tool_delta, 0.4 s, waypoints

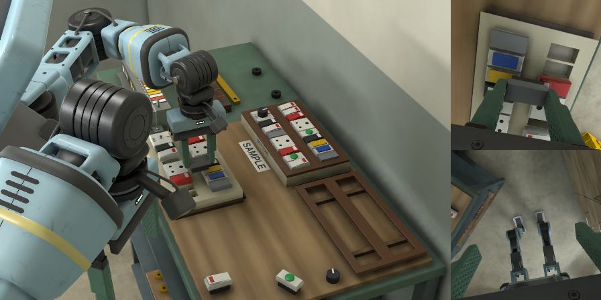R -123 575 540, 0 100 0, -34 0 -94, 110. L -69 841 1079, 0 100 -1, -94 0 -35, 44. Base. Camera 934, -1 60 80, 100 2 0

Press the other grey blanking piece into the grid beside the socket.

R500500500 L434537501500500500490 B500500500
